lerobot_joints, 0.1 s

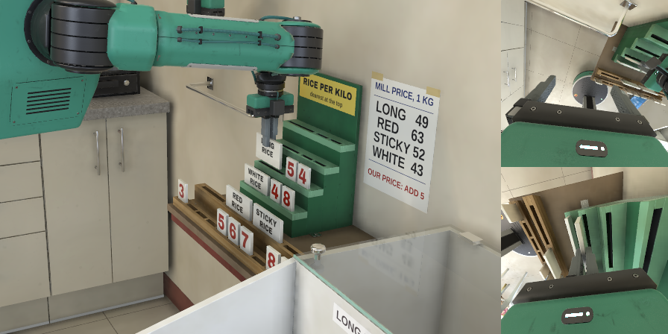R joints 85 17 -100 76 -93 78 -20, 660 -45 181, 0 -1 -100, 98 -17 0, 7. L joints 93 38 -79 91 -88 102 -127, 636 202 400, 0 0 -100, 0 -100 0, 110. Torso joints 751. Base. Camera -446 -1345 675, 60 74 -31, 78 -62 2
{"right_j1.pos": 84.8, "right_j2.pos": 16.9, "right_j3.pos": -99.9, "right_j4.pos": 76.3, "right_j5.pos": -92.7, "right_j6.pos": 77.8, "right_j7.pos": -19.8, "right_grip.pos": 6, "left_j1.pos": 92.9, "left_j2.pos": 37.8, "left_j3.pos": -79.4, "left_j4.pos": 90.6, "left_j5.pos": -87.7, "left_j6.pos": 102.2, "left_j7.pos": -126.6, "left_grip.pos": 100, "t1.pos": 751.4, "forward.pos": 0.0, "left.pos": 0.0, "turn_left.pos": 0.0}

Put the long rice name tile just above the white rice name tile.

{"right_j1.pos": 84.5, "right_j2.pos": 16.5, "right_j3.pos": -100.0, "right_j4.pos": 75.1, "right_j5.pos": -92.7, "right_j6.pos": 77.6, "right_j7.pos": -20.6, "right_grip.pos": 6, "left_j1.pos": 92.9, "left_j2.pos": 37.8, "left_j3.pos": -79.4, "left_j4.pos": 90.6, "left_j5.pos": -87.7, "left_j6.pos": 102.2, "left_j7.pos": -126.6, "left_grip.pos": 100, "t1.pos": 751.4, "forward.pos": 0.1, "left.pos": 0.1, "turn_left.pos": 0.0}
